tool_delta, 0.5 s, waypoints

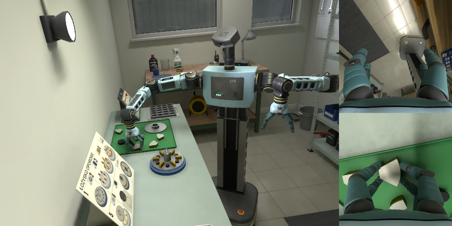R -273 761 1281, 8 100 0, -99 8 8, 34, tips 19 -35 132, 19 15 130, -19 15 130, -19 -37 132. L 497 575 1059, 0 100 0, -91 0 42, 112, tips 19 66 131, 19 -66 131, -19 -66 131, -19 66 131. Base. Camera 783, -3 40 92, 100 8 0

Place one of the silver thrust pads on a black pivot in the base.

R500499486500500500485t499512498i500488495m500487495r500513499 L500500500500500500500 B500500500
